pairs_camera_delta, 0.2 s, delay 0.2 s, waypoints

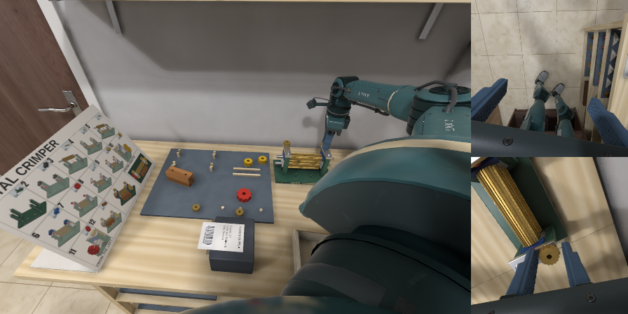R 328 -51 768, 0 75 66, 31 -62 72, 33. L -466 262 149, 0 75 66, 32 -62 71, 110. Base. Head -42 41. Camera 594, 0 -76 -66

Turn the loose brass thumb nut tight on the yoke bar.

R: position x=-1 y=+0 z=+1 rotation rx=+0.1 ry=-30.2 rz=-26.2 grip=-33 | L: position x=-1 y=-1 z=+0 rotation rx=-0.1 ry=+0.6 rz=+0.4 | base forward=+0 left=+0 turn_left=+0.0 | head pan=+0.2 tilt=-0.1
